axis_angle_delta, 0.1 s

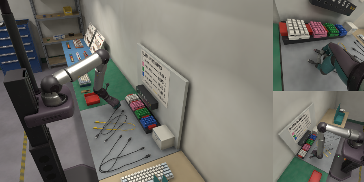R 482 209 834, 17 18 -97, 72 -69 0, 0, tips 17 41 106, 20 50 108, 6 45 63, -10 43 57, -22 42 51. Base. Camera 150 -1076 1838, 31 78 -54, 92 -38 -2

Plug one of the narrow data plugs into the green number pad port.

position: 0.3 0.2 -0.7; gripper: 0.0; thumb: 0.3 1.5 -1.0; index: 0.3 -1.3 -1.1; middle: 0.0 -0.1 0.0; ring: 0.0 0.0 0.0; little: 0.0 0.0 0.1
